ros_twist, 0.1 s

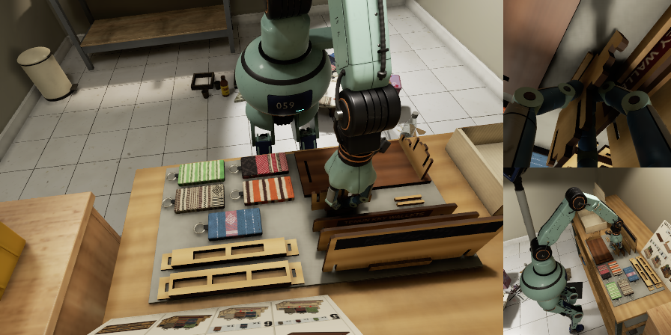R 500 38 54, 0 0 -100, 100 2 0, 0, tips 0 -12 146, 5 3 145, -5 3 145. Base. Camera 845 -143 612, -65 -1 -76, 9 99 -8

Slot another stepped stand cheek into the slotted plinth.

twist: {linear: {x: -0.087, y: -0.038, z: 0.075}, angular: {x: 0.07, y: -0.04, z: 1.05}}
gripper: {position: 0.029}
thumb: {thumb_x: 0.000, thumb_y: 0.000, thumb_z: 0.000}
index: {index_x: 0.000, index_y: 0.000, index_z: 0.000}
middle: {middle_x: 0.000, middle_y: 0.000, middle_z: 0.000}
cmd_vel: {linear: {x: 0.000, y: 0.000}, angular: {z: 0.00}}
